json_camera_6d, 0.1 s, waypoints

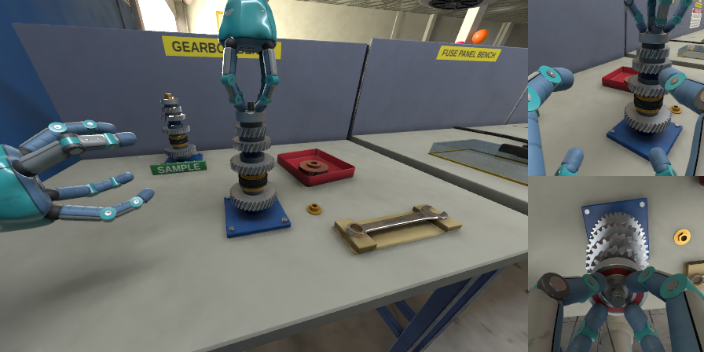R -24 -123 297, -1 88 47, 78 30 -54, 25, tips 0 -20 123, 20 0 123, 0 19 123, -19 0 123. L -188 -19 236, 62 -35 70, 57 -42 -71, 90, tips 0 52 123, 51 0 123, 0 -51 124, -51 0 123. Base. Camera 263, 0 -89 -46
{"right": {"position": [-0.024, -0.123, 0.297], "rotation": [0.620, -0.361, 0.697, 0.785, 0.298, -0.544], "gripper": 0.025, "thumb": [0.000, -0.020, 0.123], "index": [0.020, 0.000, 0.123], "middle": [0.000, 0.019, 0.123], "ring": [-0.019, 0.000, 0.123]}, "left": {"position": [-0.188, -0.019, 0.236], "rotation": [-0.545, -0.837, 0.059, 0.566, -0.419, -0.710], "gripper": 0.090, "thumb": [0.000, 0.052, 0.123], "index": [0.051, 0.000, 0.123], "middle": [0.000, -0.051, 0.124], "ring": [-0.051, 0.000, 0.123]}, "base": [0.000, 0.000, 0.000]}

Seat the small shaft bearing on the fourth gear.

{"right": {"position": [-0.023, -0.123, 0.296], "rotation": [0.617, -0.362, 0.698, 0.787, 0.280, -0.550], "gripper": 0.029, "thumb": [0.000, -0.020, 0.124], "index": [0.021, 0.000, 0.123], "middle": [0.000, 0.020, 0.123], "ring": [-0.020, 0.000, 0.124]}, "left": {"position": [-0.188, -0.019, 0.239], "rotation": [-0.545, -0.836, 0.061, 0.566, -0.420, -0.709], "gripper": 0.089, "thumb": [0.000, 0.052, 0.123], "index": [0.052, 0.000, 0.123], "middle": [0.000, -0.051, 0.124], "ring": [-0.052, 0.000, 0.123]}, "base": [0.000, 0.000, -0.001]}
